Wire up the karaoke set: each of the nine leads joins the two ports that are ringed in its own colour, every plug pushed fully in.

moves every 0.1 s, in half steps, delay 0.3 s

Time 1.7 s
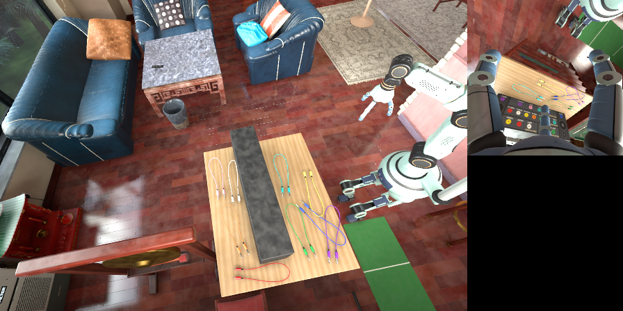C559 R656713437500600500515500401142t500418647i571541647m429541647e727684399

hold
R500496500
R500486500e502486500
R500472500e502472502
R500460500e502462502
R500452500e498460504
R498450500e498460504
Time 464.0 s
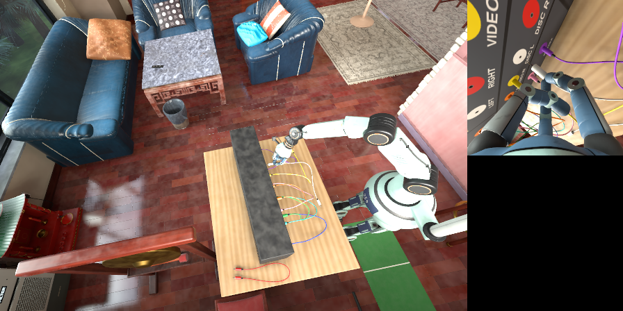C559 R535776402454587481587548509013t500528599i507505646m494505646e629679380

R486498496500498500500
R474498493500496500500
R478500495
R486500496
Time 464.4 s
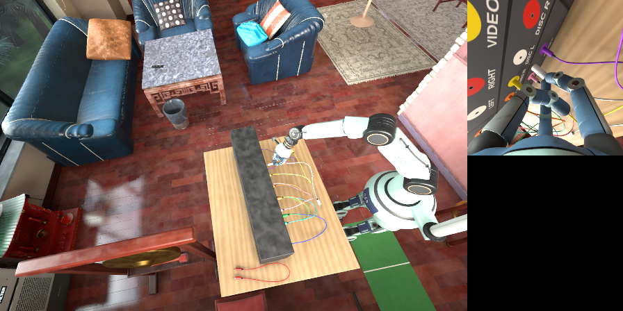C559 R533776402454587481587548509013t500528599i507505646m494505646e629679380

R488498498
R488500498
R492500498
R494500498500500502500
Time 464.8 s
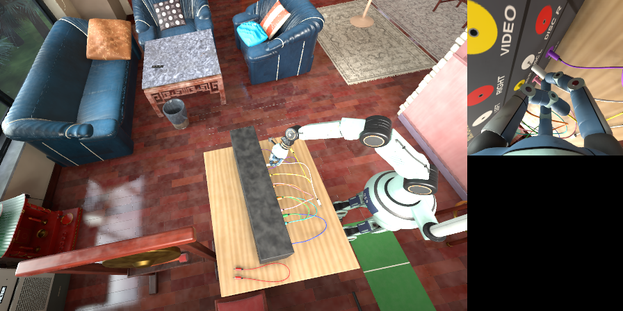C559 R529776401455587480587548510013t500528599i507505646m494505646e626682380

hold
hold
R490500498498500508500t500500502
R486498498497502516500
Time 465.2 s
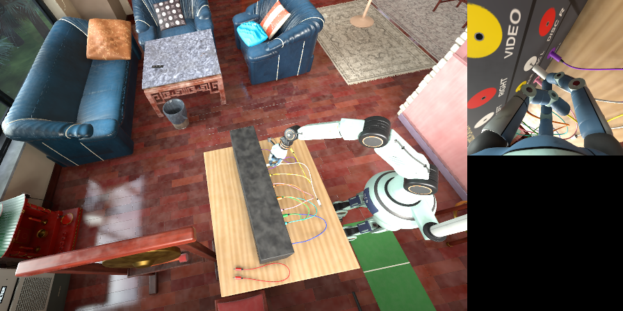C559 R528776400454587480587548510015t500528599i507507646m494507647e626683380

R482496497497502518500t500500502i486494491
R480496497498502514500t500500502m514494492
R478496497i485491491m513492492
R478498497i485489490m513489491
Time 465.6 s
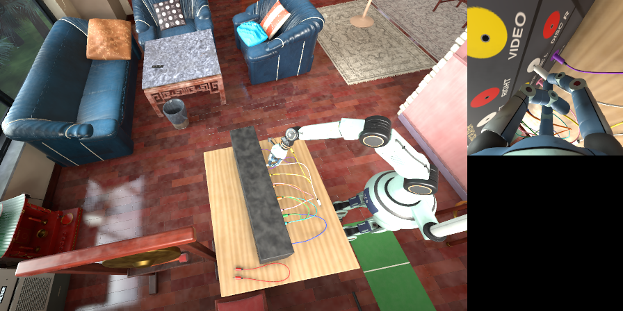C559 R527775400447582479583555509019t500528601i507510647m494510647e627682380

hold
R484502497500500504500
hold
hold
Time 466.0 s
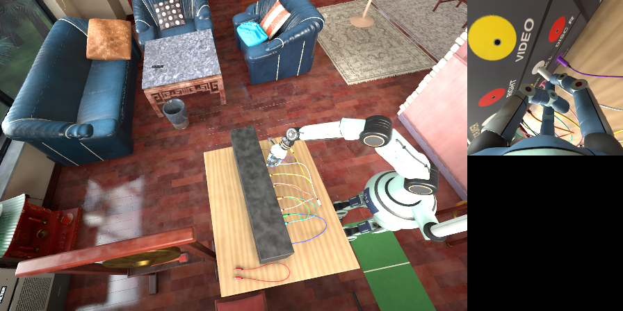C559 R525775400446581479582557509023t500528603i508513647m493514648e626682380

R480502497
R478500495
hold
hold
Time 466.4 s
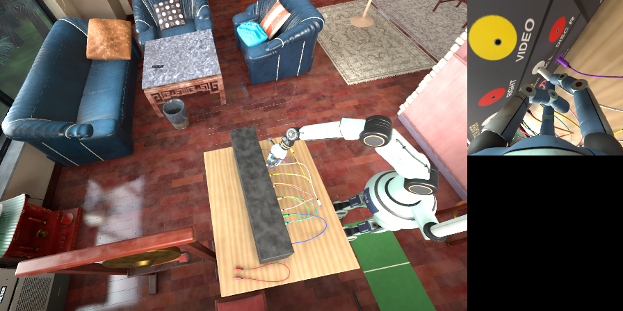C559 R525774400445581479581557509024t500528603i507513647m493515648e626682380

hold
Ri503502500m500500501
Ri504503500m500500501
R486504496i505502500m500499500
Rm500496499
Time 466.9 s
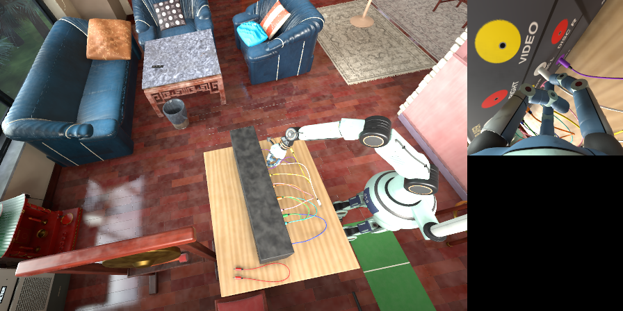C559 R524774400445581479581558509023t500528603i508513647m493514648e626682380

Ri501497500m500492498
Rt500500499i498495500m499489498
hold
hold
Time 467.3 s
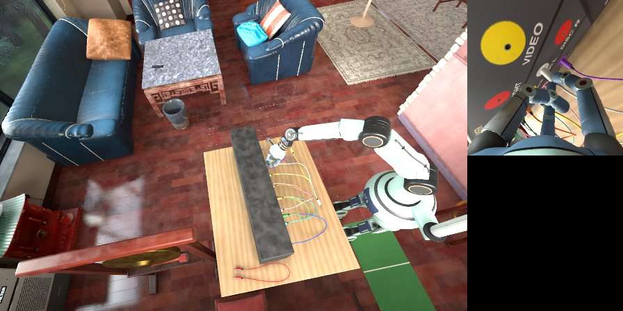C559 R523774399445581479581558509028t500528603i512515647m493517648e626683380

Ri495503499m504508501
Ri493505499m507515501
Ri492507499m509518501
Ri490507498m510515499
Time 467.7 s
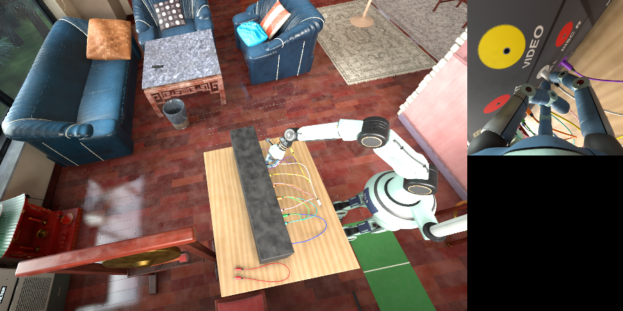C559 R522775400444580479581558509022t500528602i511511647m490508647e625683380

R502504500i488505496m511512497
R508502502i487502494m512509495
R520492505
R528482509
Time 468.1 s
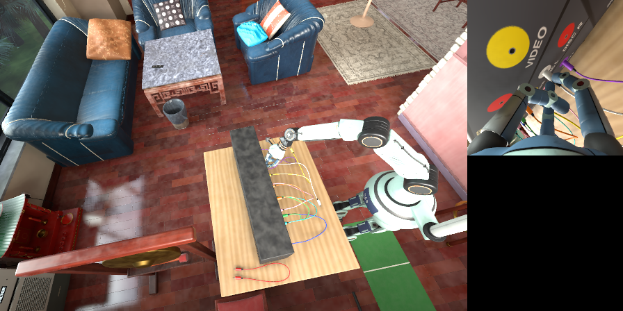C559 R522774399444580479580559509028t500528602i511516649m492516650e626683380

R524480509
R514488504i506493501m493485499
R504496502i510494503m490482500
Ri511495503m490483500
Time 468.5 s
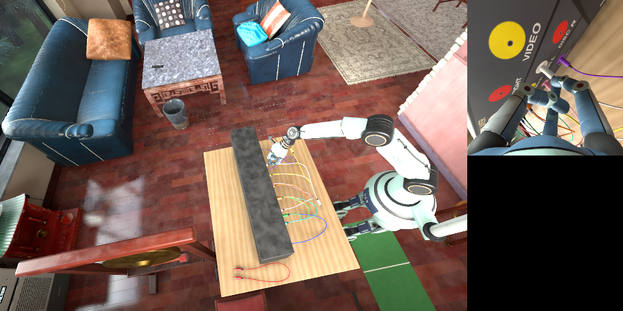C559 R527771401444580479580559509032t500528602i502516644m498528647e629679380

R500500500m495493499
hold
R510496500
R532488503502494498500
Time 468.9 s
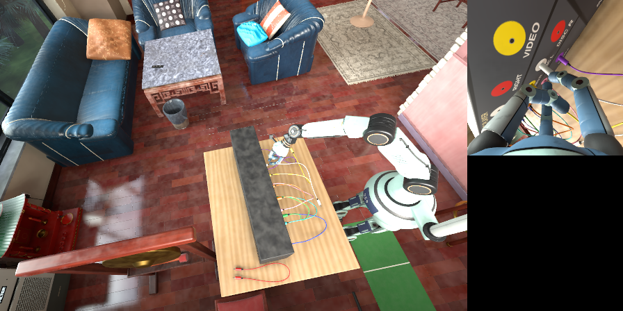C559 R527770401444580479581559509022t500528602i512508647m488509647e629679380

R560482500508484496500
R590482487516466495500t500500501
R607488470520450497500
R611498456518440495500
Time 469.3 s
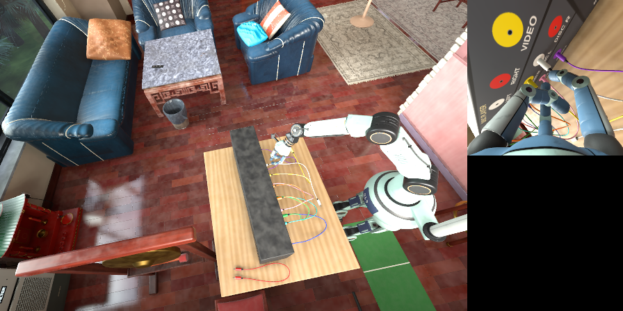C559 R534768401446581478581557515023t500528602i513508647m487508647e633674379

R606508446516436495500m499499500
R600520441512434496500
R594528435508434496500
R588536431504432496500
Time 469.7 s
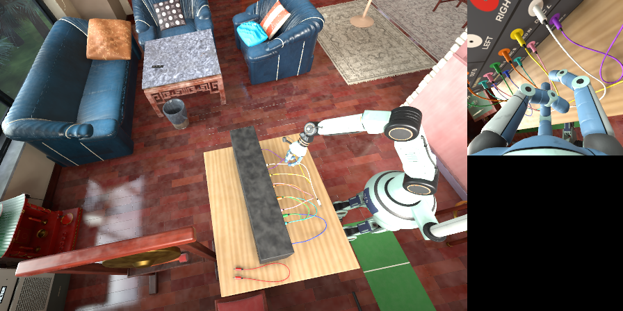C559 R558768392459586470567551554023t500528603i513508647m487508647e644664375

R584544429500430496500
R578552431494428496500
R572562434490428496500
R562572438486430496500
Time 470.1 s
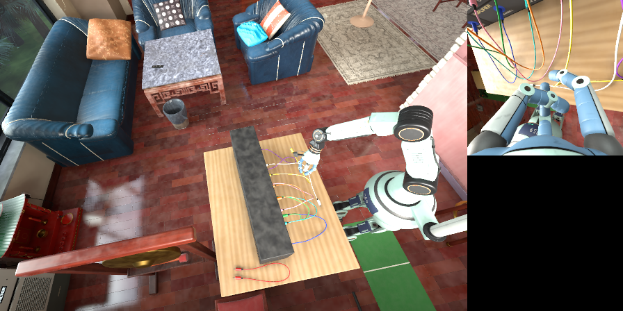C559 R578775377479588458533547582023t500528603i513508647m487507647e647662372

R550574446484436497500
R535570463486450498500
R519558479488468498500
R510542492492484496500
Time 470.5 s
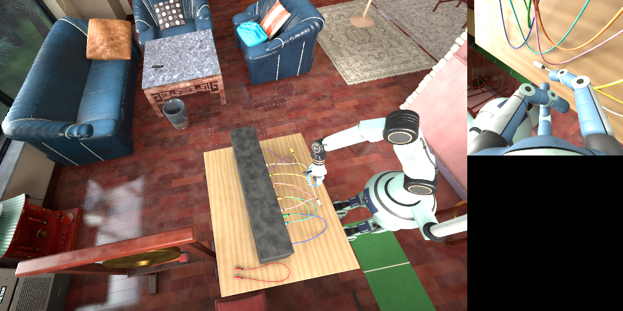C559 R593790363506584446489554583023t500528603i513508647m487507647e636670373

R504526496496494496500
R500514498
hold
R500502500
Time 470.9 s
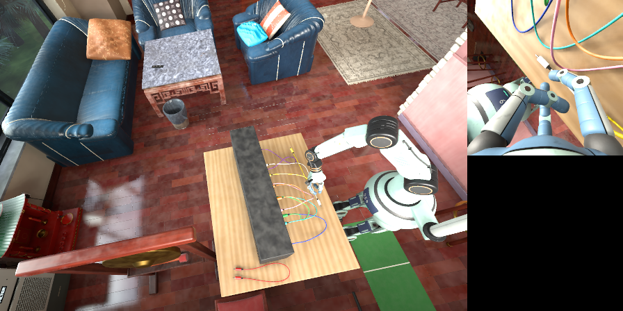C559 R596800360517580443477560577023t500528603i513508647m487507647e628678375

hold
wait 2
R503506484500506500500
R509512468500510500500
R507518474
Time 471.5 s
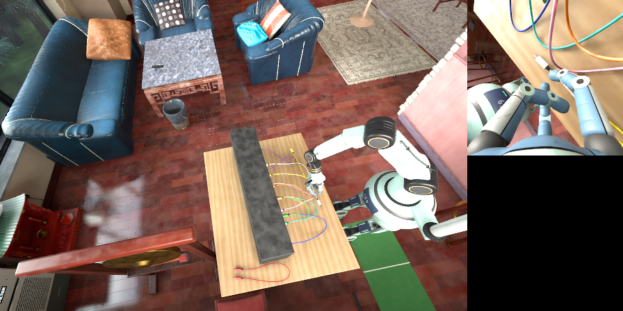C559 R596801360517580442477560577023t500528603i513508647m487507647e628679376

R504522488
R500522496
R498520498
R498514498
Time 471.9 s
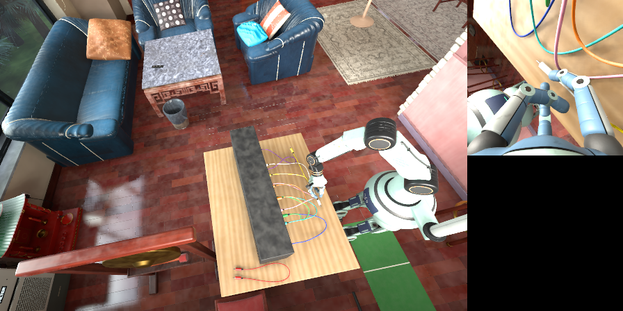C559 R597804355514580442481560578023t500528603i513508647m487507647e627679374

R496508498
hold
hold
hold
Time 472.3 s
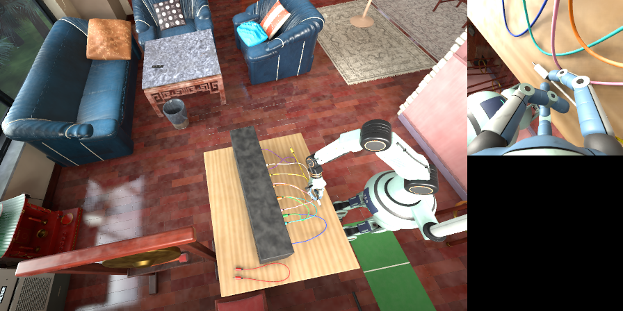C559 R596807355514580442481560578023t500528603i513508647m487507647e625682374

R498500500
R498502500
R498502500
hold
hold
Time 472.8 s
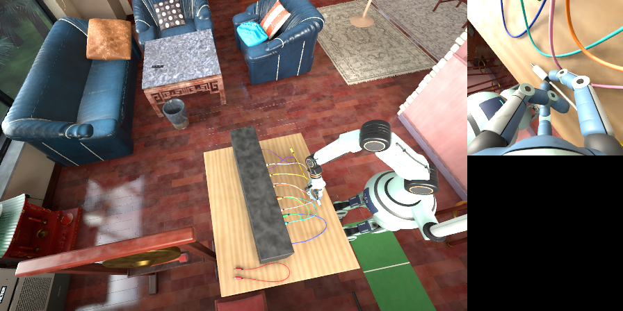C559 R596808355514580442481560578023t500528603i513508647m487507647e624682374

hold
Ri492495499m509495498
Ri490494497m510495497
Ri490494496m510495497
Ri492495495m508496496
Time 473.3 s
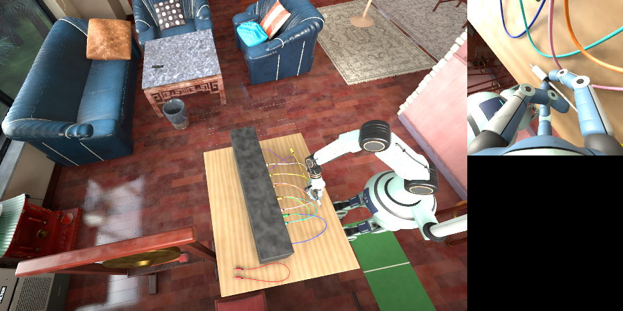C559 R596808355514580442481560578023t500528603i513508647m487507647e624682374

Ri489495493m512495494
Rt500500498i487495491m514495491
Rt500500497i485497491m515497491
Rt500500498i484500491m516499491
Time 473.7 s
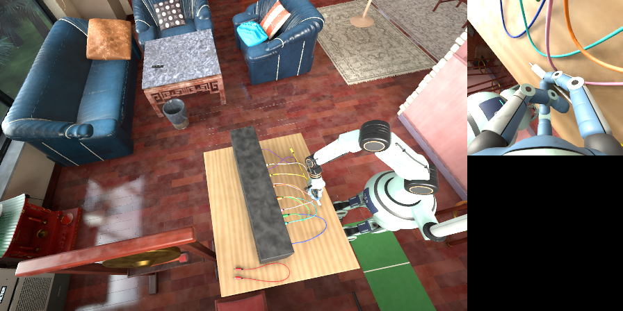C559 R596808355514580442481560578012t500528603i507502645m493502645e624682374

Ri482502491m517501491
hold
hold
hold
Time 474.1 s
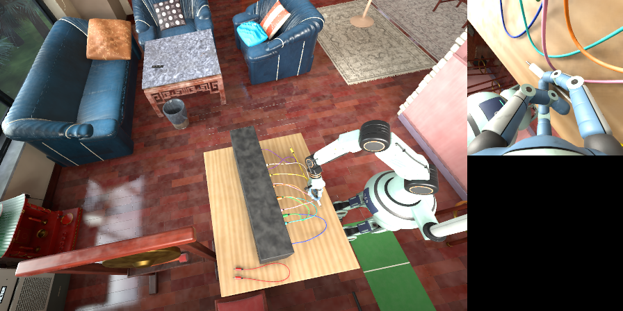C559 R596808355514580442481560578011t500528600i507501644m494501645e624682374

R500488500
R500476500
R500468500
R500464500
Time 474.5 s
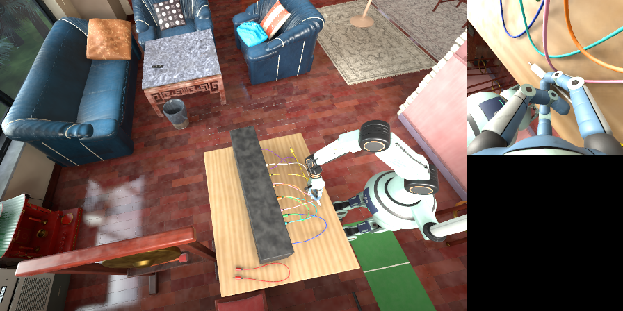C559 R596808355514580442481560578012t500528601i506503645m494503645e625681374

R500472500
R500484500
R500492500
hold
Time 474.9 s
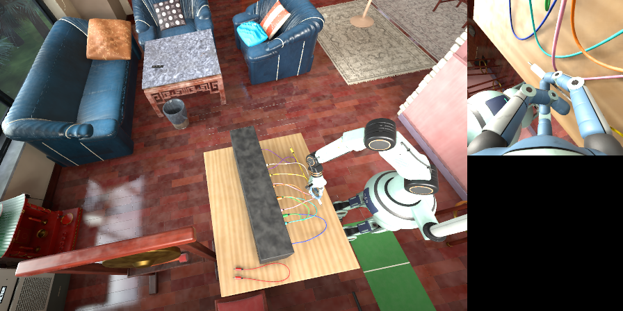C559 R596801355514580442481560578012t500528600i506503645m494503645e629677373

hold
hold
R502480500504506500500
R506458502508512500500
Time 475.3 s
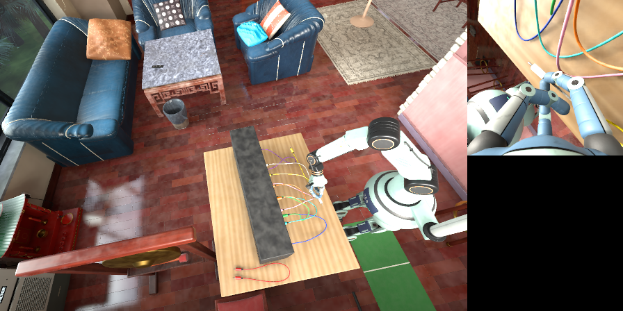C559 R596799354514580442481560578012t500528600i506503645m494503645e629676373

R508438504514522500500
R504422508518534499500
R498414510520544501500
R490414514520548501500
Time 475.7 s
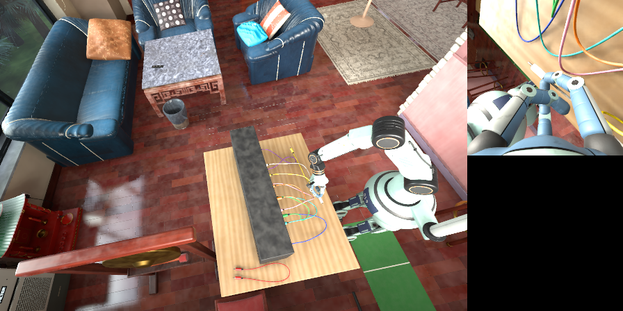C559 R596793355510583445486556581012t500528600i506503645m494503645e637668370

R479412521518552505500
R465414529516556509500
R449422534512558510500
R435430536506560510500
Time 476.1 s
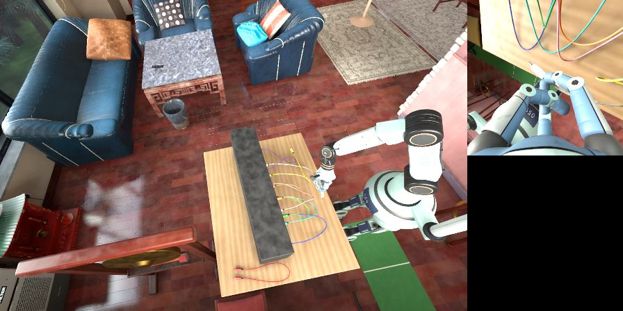C559 R595775358492590457515544589012t500528600i506503645m494503645e657655362

R423444539502560510500
R411456539498560508500
R403474533492560508500
R399486529490558508500
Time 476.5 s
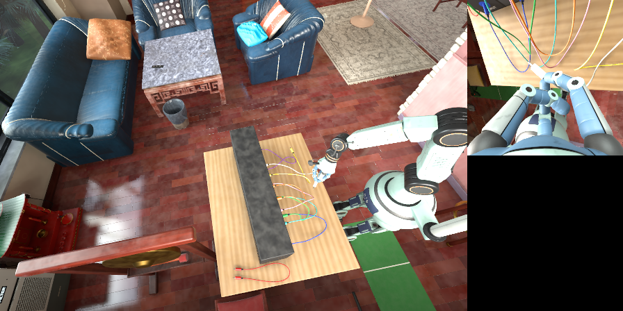C559 R582758366469591473550540577012t500528601i506503645m494503645e667651358

R397500522486556506500
R396510516484554507500
R412518507486544506500
R432518498488532504500
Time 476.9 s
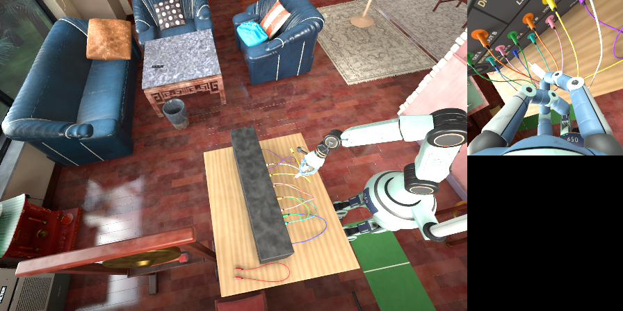C559 R561752374455588484576547546012t500528600i506503645m494503645e657654360

R452516496492518502500
R468512497496506502500
R482508499
R492506498
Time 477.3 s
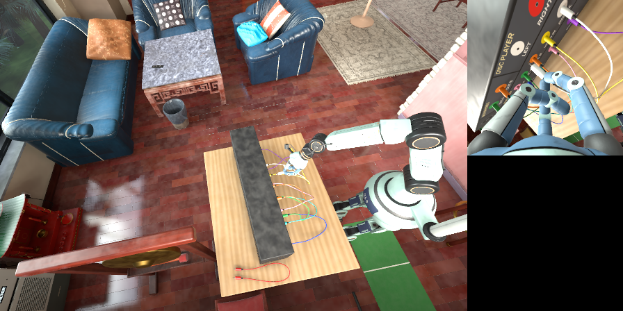C559 R543755375449585490583552517012t500528600i506503645m494503645e646660362

R498502498500500502500
hold
hold
R492498496502498496500
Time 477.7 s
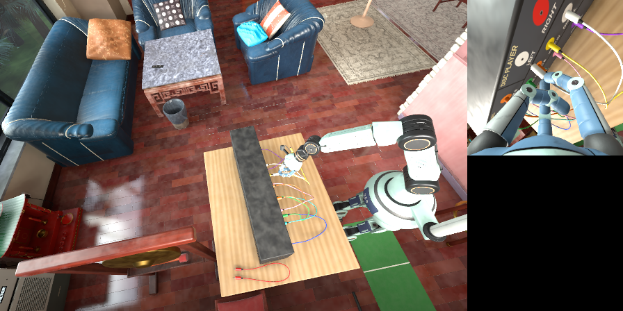C559 R539757375448585490583553515012t500528600i506503645m494503645e644662362

R484498491502498494500
R484500493502498496500
R488500496
R488498496
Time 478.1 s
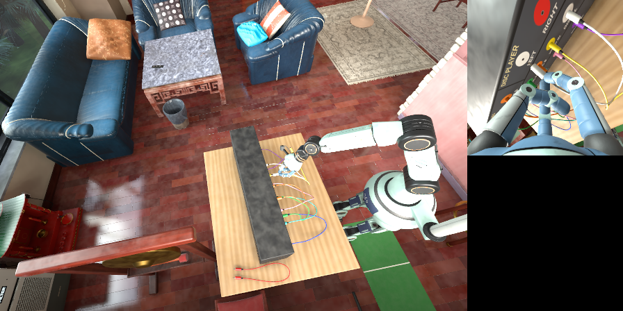C559 R538756374449585490584552516012t500528600i506503645m494503645e643662362

R488498496
R490500498
R494502498t500499498
hold
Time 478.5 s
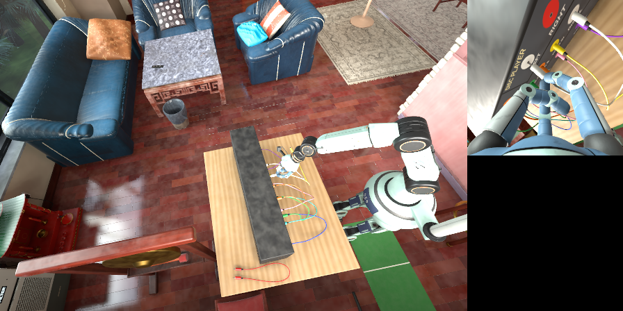C559 R535756373450586490584551517012t500528601i506504645m494503645e641664362

Rt500500499m514497492
Ri485498492
Rt500500501
Rt500500502
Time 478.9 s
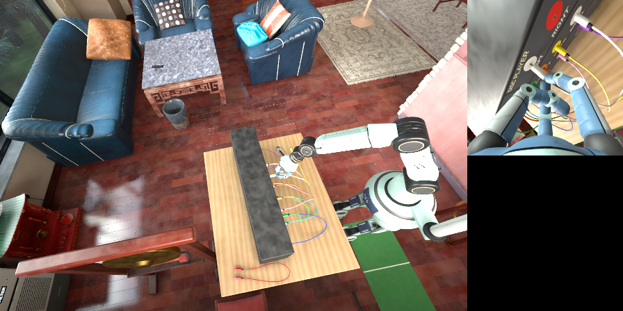C559 R534756373450586490584551517012t500527599i506505645m494504645e640664362

hold
hold
hold
R494498498498500506500t500501501
R486496496496500512500
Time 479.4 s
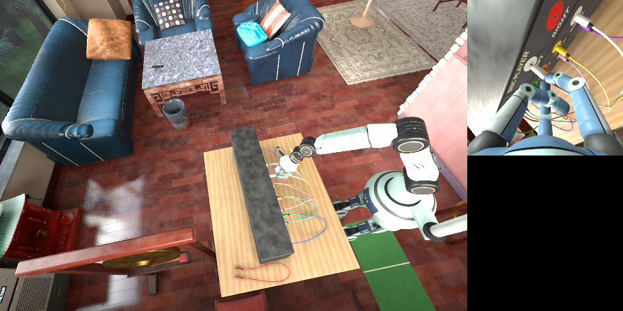C559 R534756373450586490584551517013t500528601i506505645m494504646e640664362

R480496497496500512500
R478496495498502510500i485495491m514494491
R478498495i486493491m515492491
R480498495i485492491m514491491
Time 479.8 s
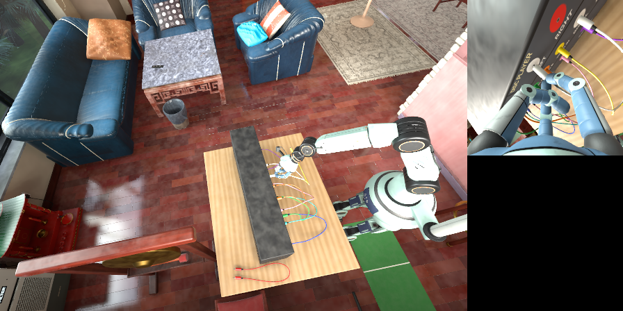C559 R532755373445583488581556516017t500529602i506508646m493508646e641664362

hold
hold
hold
Ri501501499m497501499
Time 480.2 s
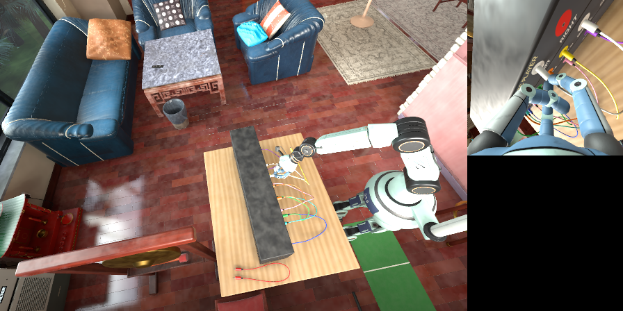C559 R531755372444582489580558515020t500529602i507511647m494511647e640664362

Ri507504500m493504500
Ri510504500m491505500
Ri510502500m491504501
Ri507499501m496501501
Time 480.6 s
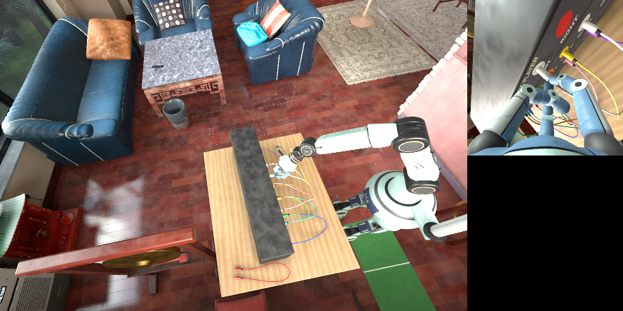C559 R530754372443582489580558515025t500529602i509514646m491513646e640665362

R498500500i500497501m503498501
Ri496495500m504495500
Ri495494500m503494500
Rm501494499
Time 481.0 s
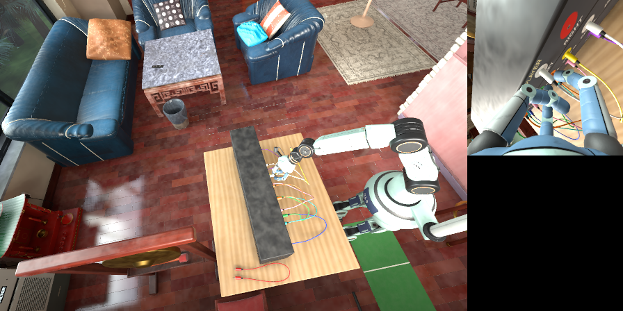C559 R529755372443581489580558515033t500529602i517515647m485516647e639665362

Ri498496500
Ri497495499
Ri496495499
R504498500i496496498
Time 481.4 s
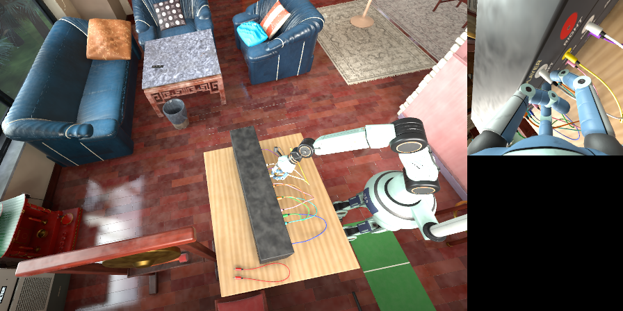C559 R529755372443581489580558515024t500529602i514509647m487509647e639665362

R524490501498504500500i497499498
R548482502492512500500i499503498
R574472495482530501500i501506499
R590466487472546503500i503504501
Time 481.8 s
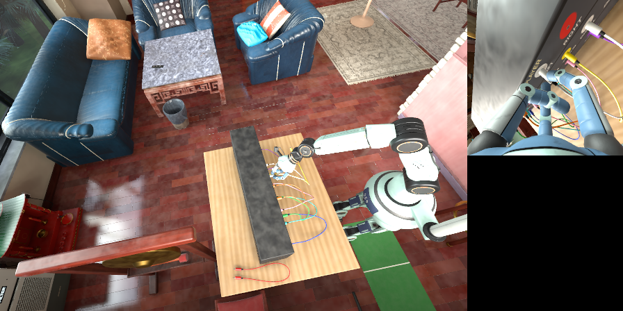C559 R531754372442581489580559514021t500529602i511505646m487508647e641663361

R595468473464556503500i503501502m499499500
R591476459460560503500i502499502
R584482443458558505500
R578488431456554505500
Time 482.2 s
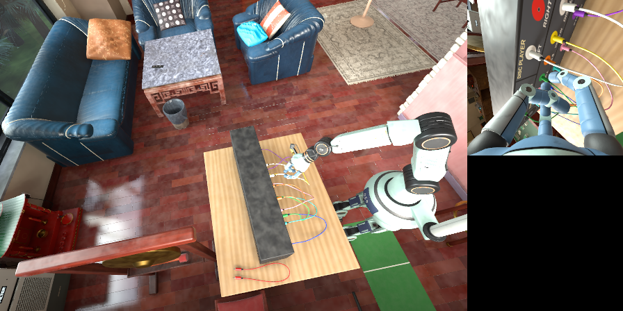C559 R549747369437577492577560477023t500529602i512509646m487508647e659653357

R571496418454552504500
R559502414456546501500
R538506431466532499500
R518508451478520499500
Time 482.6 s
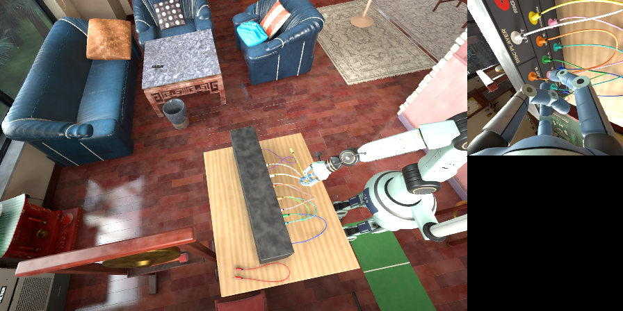C559 R566744354431572495554547430024t500529602i513508647m487507647e678648352

R511508462482514499500
R511508464484514499500
R511508464484514499500
R512512448478520497500
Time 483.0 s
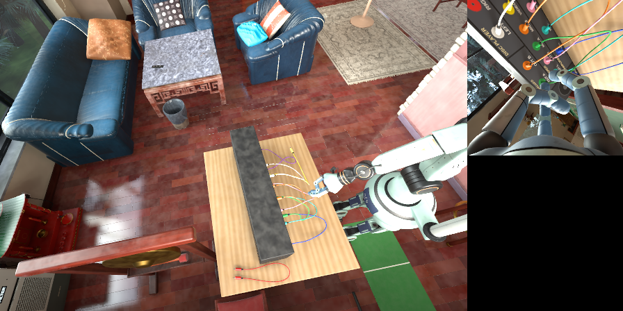C559 R572746342430571494538531413024t500529602i513508647m487507647e683647351

R511522420470530493500
R507532400464538491500
R498538394462542491500
R490542396462546491500
